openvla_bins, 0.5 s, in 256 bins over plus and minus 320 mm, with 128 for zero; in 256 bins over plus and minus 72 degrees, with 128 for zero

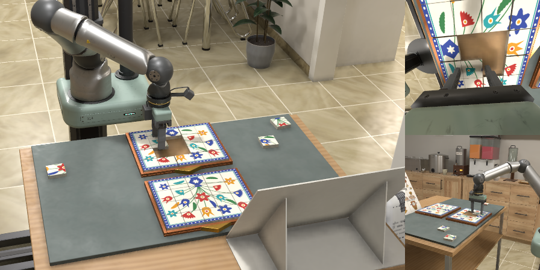R -129 12 1880, -5 84 53, 30 52 -80, 58. Base. Camera 1069, 5 -84 -54

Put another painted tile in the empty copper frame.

142 121 130 128 127 128 135 128 128 128
